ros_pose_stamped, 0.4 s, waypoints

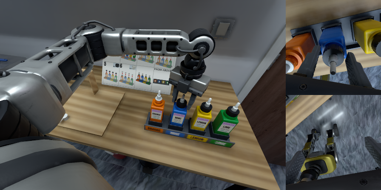R 310 -211 444, 0 0 -100, 0 -100 0, 110. L 446 128 149, 0 0 -100, -5 -100 0, 47. Base. Head 37 42. Camera 107 50 472, 59 45 -67, 60 -80 0
right_pose: {position: {x: 0.3097, y: -0.2114, z: 0.4439}, orientation: {x: -1.000, y: 0.000, z: 0.000, w: 0.000}}
right_gripper: {position: 0.1100}
left_pose: {position: {x: 0.4462, y: 0.1283, z: 0.1492}, orientation: {x: -1.000, y: 0.023, z: 0.001, w: 0.000}}
left_gripper: {position: 0.0472}
base: {forward: 0.0000, left: 0.0000, turn_left: 0.000}
head: {pan: 0.645, tilt: 0.735}

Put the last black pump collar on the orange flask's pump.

right_pose: {position: {x: 0.3096, y: -0.2116, z: 0.4444}, orientation: {x: -1.000, y: 0.000, z: 0.000, w: 0.000}}
left_pose: {position: {x: 0.4462, y: 0.1283, z: 0.1692}, orientation: {x: -1.000, y: 0.023, z: 0.001, w: 0.000}}
base: {forward: -0.0006, left: 0.0001, turn_left: 0.000}
head: {pan: 0.643, tilt: 0.733}
